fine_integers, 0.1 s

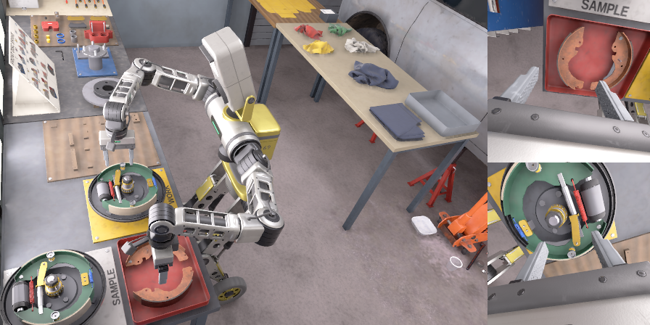R 464 13 190, -1 7 -100, 99 -12 -1, 69. L 422 453 206, 0 0 -100, -7 -100 0, 90. Base. Camera 572 998 1165, -38 -62 -68, -91 36 18
46391,1264,19016,-23107,-20435,-639,6884,42151,45338,20557,-31363,1067,53,9003,0,0,0

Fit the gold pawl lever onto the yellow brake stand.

45502,4404,23218,-22162,-21765,-265,10884,42135,45360,20553,-31368,1068,48,9003,-9,2,-2
